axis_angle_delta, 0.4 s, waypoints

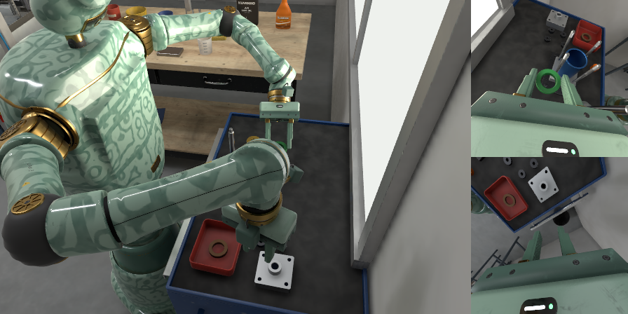R 518 -325 242, 0 0 -100, 95 -32 0, 32. L 503 83 116, 11 -78 -62, -99 -14 0, 48. Base. Camera 575 -636 795, -19 68 -71, 97 22 -5

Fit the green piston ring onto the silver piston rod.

right position: 0.0 0.0 0.0; rotation: -0.73 -0.69 -0.01 0.1
left position: -14.1 1.4 5.8; rotation: -0.02 0.05 -1.00 13.2; gripper: 3.7
base: 0.0 0.0 0.0
